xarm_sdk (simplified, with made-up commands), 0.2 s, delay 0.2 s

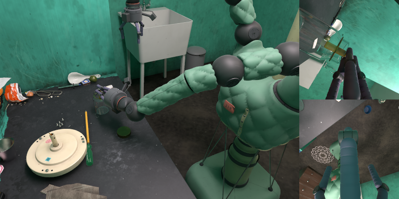R 506 -433 1068, 0 0 -100, 0 -100 0, 102. L 734 -282 926, 35 -93 -7, 82 27 50, 13. Camera 847 520 1452, -33 -73 -60, -91 41 0
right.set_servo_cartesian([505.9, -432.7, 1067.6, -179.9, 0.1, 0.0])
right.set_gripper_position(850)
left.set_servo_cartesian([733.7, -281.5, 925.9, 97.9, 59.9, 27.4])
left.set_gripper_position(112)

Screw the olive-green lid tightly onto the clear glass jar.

right.set_servo_cartesian([505.8, -432.6, 1067.7, -179.9, 0.1, 0.0])
left.set_servo_cartesian([733.6, -281.4, 926.9, 97.8, 59.9, 27.3])
left.set_gripper_position(196)
